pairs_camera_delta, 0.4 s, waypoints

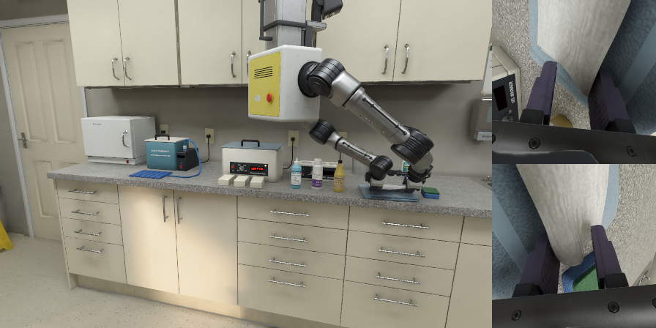R 785 111 1397, 15 54 83, 14 -84 52, 34. L 629 104 1429, 15 55 82, -15 84 -53, 34. Base. Camera 459, 0 -98 -21

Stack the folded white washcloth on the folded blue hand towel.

R: position x=-3 y=-8 z=-19 rotation rx=-0.5 ry=+0.0 rz=-0.1 grip=+15 | L: position x=-4 y=-8 z=-17 rotation rx=-0.2 ry=+0.0 rz=+0.0 grip=+14 | base forward=+0 left=+0 turn_left=+0.0
